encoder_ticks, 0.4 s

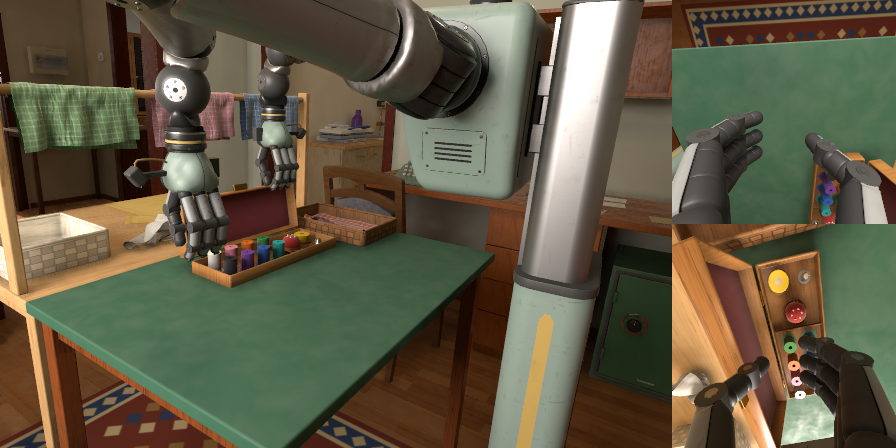R joints 116 13 -117 92 -69 25 -1, 546 -56 184, -2 0 -100, -98 21 2, 34, tips 0 -26 145, 23 25 147, 0 25 146, -23 25 146. L joints 125 69 -123 130 -82 8 -43, 396 341 158, 1 -1 -100, 98 -18 1, 49, tips 0 34 145, 23 -32 147, 0 -32 147, -23 -32 147. Torso joints 715. Base. Camera -148 809 389, 49 -83 -27, -85 -52 4
3365,2201,716,3091,1269,2335,2038,34,0,-26,145,23,25,147,0,25,146,-23,25,146,3465,2837,645,3526,1120,2142,1562,49,0,34,145,23,-32,147,0,-32,147,-23,-32,147,715,0,0,2048

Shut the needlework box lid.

3367,2085,667,2877,1242,2467,1864,29,0,-23,145,23,23,147,0,23,146,-23,23,146,3464,2836,645,3526,1120,2142,1562,49,0,34,145,23,-33,147,0,-32,147,-23,-33,147,715,0,0,2048
